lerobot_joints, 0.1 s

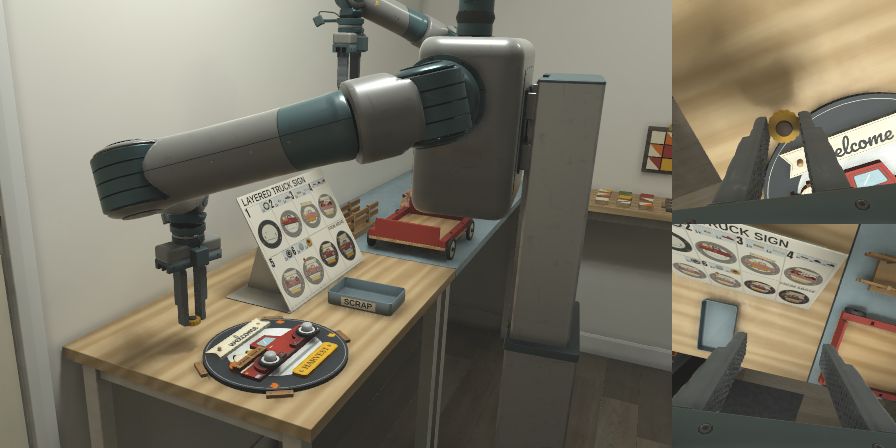R joints 117 74 -88 120 -69 110 -131, 434 -427 478, 0 0 -100, 0 -100 0, 75. L joints 75 32 -102 101 73 -73 54, 565 137 74, 1 -1 -100, -34 -94 0, 31. Torso joints 829. Base. Camera -116 1121 636, 33 -90 -29, -93 -36 2
{"right_j1.pos": 116.8, "right_j2.pos": 74.1, "right_j3.pos": -87.8, "right_j4.pos": 119.6, "right_j5.pos": -69.2, "right_j6.pos": 110.0, "right_j7.pos": -130.8, "right_grip.pos": 58, "left_j1.pos": 75.1, "left_j2.pos": 31.7, "left_j3.pos": -101.9, "left_j4.pos": 101.2, "left_j5.pos": 72.5, "left_j6.pos": -73.0, "left_j7.pos": 53.6, "left_grip.pos": 24, "t1.pos": 828.6, "forward.pos": 0.0, "left.pos": 0.0, "turn_left.pos": 0.0}

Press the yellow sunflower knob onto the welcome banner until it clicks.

{"right_j1.pos": 116.7, "right_j2.pos": 74.1, "right_j3.pos": -87.8, "right_j4.pos": 119.6, "right_j5.pos": -69.2, "right_j6.pos": 110.0, "right_j7.pos": -130.8, "right_grip.pos": 58, "left_j1.pos": 73.9, "left_j2.pos": 35.2, "left_j3.pos": -102.8, "left_j4.pos": 110.2, "left_j5.pos": 69.1, "left_j6.pos": -74.0, "left_j7.pos": 59.6, "left_grip.pos": 0, "t1.pos": 828.6, "forward.pos": 0.0, "left.pos": 0.1, "turn_left.pos": 0.0}
